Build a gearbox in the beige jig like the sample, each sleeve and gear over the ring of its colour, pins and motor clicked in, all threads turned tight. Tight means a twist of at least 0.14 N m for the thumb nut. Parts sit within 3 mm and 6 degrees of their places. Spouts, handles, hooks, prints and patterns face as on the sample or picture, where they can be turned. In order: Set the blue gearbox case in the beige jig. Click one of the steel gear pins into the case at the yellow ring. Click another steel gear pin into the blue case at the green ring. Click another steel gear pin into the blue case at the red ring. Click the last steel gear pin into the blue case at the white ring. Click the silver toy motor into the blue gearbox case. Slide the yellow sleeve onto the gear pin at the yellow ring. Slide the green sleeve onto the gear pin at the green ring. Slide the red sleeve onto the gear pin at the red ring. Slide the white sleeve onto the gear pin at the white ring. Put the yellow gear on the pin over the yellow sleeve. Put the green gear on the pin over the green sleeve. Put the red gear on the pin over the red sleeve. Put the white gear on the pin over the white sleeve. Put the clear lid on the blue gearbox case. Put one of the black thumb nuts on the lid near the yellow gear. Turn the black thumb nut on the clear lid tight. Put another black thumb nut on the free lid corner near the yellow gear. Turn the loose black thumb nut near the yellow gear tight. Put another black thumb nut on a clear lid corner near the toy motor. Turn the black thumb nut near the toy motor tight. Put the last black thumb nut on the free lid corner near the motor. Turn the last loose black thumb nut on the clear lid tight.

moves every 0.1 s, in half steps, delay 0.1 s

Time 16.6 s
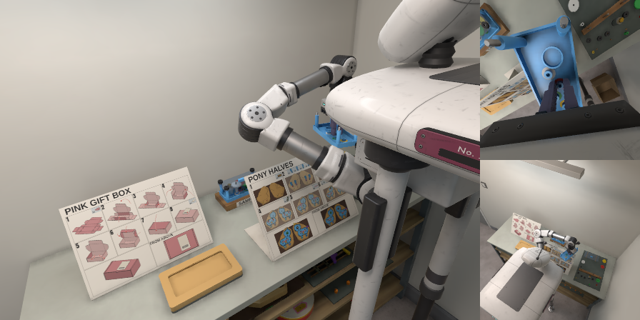C527 R573597471499600501597501525014e502563417

R388496432498456501500
R386504436500456500500e485518348
R386508438500458500500e500512343
R386510438500458500500e520502343
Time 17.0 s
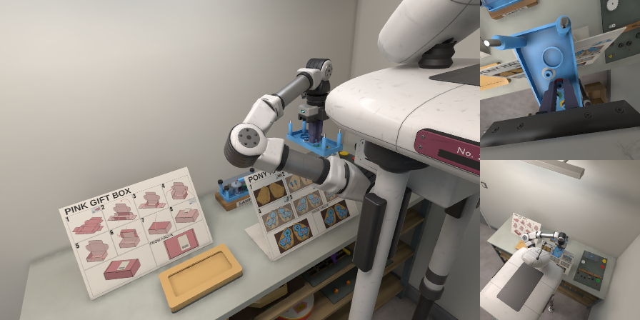C527 R549597458499600501585500553014e498568386

R388514437500458500500e529510359
R388518437500456500500e544502368
R389520439500458500500e544508385
R389524439500458500500e551500400
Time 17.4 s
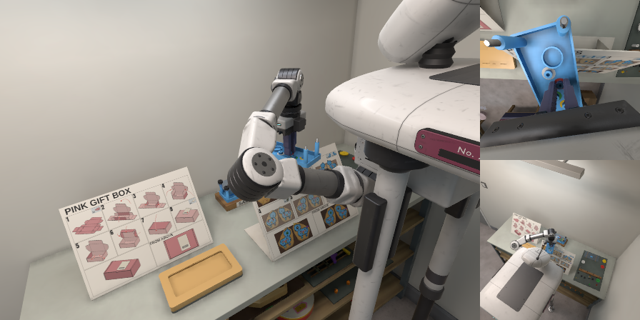C527 R526600444499600500564500577014e506569358

R391532438500458500500e551500415
R392538440500456500500e544508429
R394544441500458500500e529526446
R397552442500458500500
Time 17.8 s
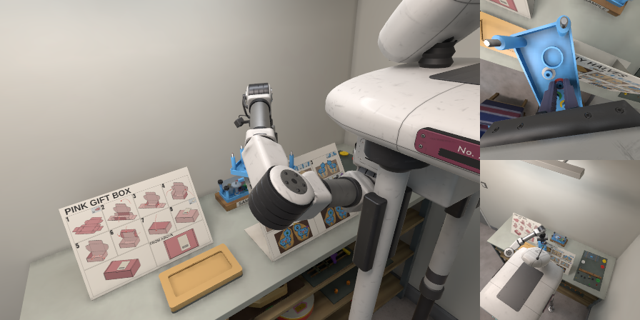C527 R504607431500600500538500592014e514572343

R400560445501458502500
R405570447499458503500
R413580450499458503500
R420590451500456500500
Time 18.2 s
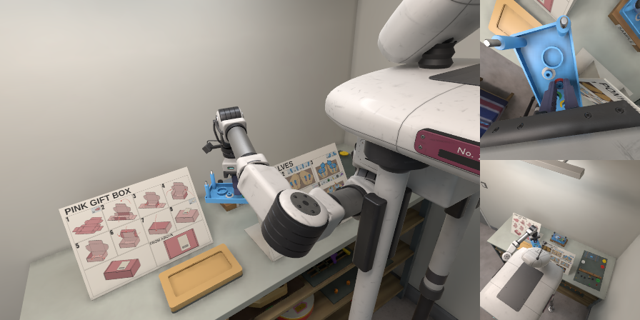C527 R483621419500600500509500600014e517579336

R426596455500458500500
R430600458501458502500
R431604462501458502500
R436604462501458502500e494554496
